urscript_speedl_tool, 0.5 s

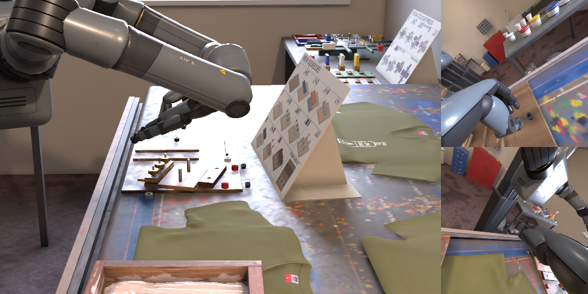R -85 467 1326, -3 100 3, -79 -5 62, 28, tips 58 103 74, 33 143 96, 6 153 101, -22 145 97. L -124 593 1983, -1 100 -1, 98 1 19, 18, tips 17 -30 123, 25 -64 125, 6 -64 124, -13 -40 67. Base. Camera 657, 0 32 95, 100 0 0

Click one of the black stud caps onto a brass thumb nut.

speedl(in_tool([0.000, 0.000, 0.000, 0.00, 0.00, 0.00]), a=5) # right
rq_move(179) # right
set_thumb([0.000, 0.000, 0.000]) # right
set_index([0.000, 0.000, 0.000]) # right
set_middle([0.000, 0.000, 0.000]) # right
set_ring([0.000, 0.000, 0.000]) # right
speedl(in_tool([0.029, 0.003, 0.050, 0.00, 0.00, 0.00]), a=5) # left
rq_move(208) # left
set_thumb([0.000, 0.000, 0.000]) # left
set_index([0.000, 0.000, 0.000]) # left
set_middle([0.000, 0.000, 0.000]) # left
set_ring([0.000, 0.000, 0.000]) # left
set_base([0.000, 0.000, 0.000])
